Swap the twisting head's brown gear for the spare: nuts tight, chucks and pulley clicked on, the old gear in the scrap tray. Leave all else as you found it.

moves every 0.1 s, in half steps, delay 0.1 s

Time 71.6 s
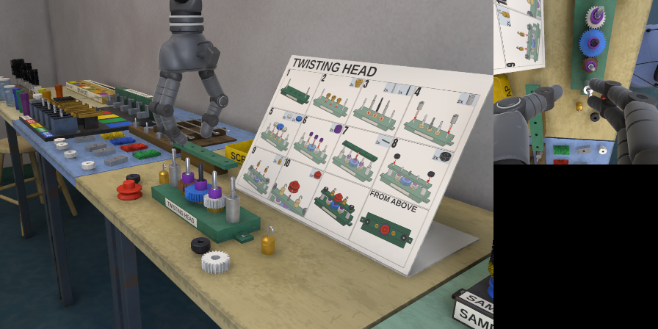C518 R474551454500600501420501440039t500469676i515530678m485530678e499419357

R497506457
R498506476
R497506489
hold
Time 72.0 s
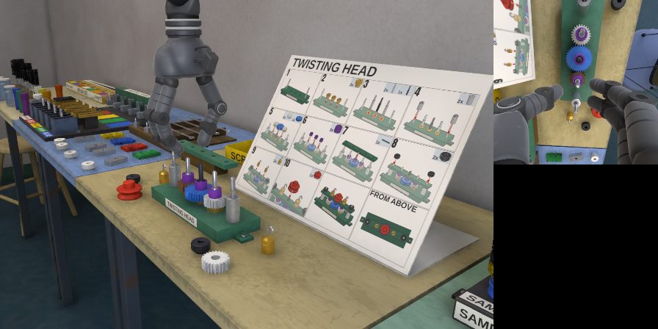C518 R474553445500600500420500440039t500469676i515530678m485530678e502419349

hold
hold
R498516499t500504501i500495500m500495500
R498534499
R499548502500498500500t500504500i500495500m500495500
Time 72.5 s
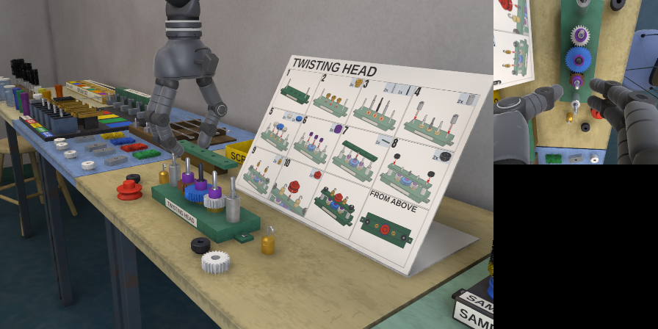C518 R474554445500600500420500440038t500469676i515529678m485529678e502420349

R499552502t500503499i500497499e517530519
R497542501t500511497i500492498m500492498
R496528500t500504499i500497499m500498499
R496514500t500509497i500493498m500493498
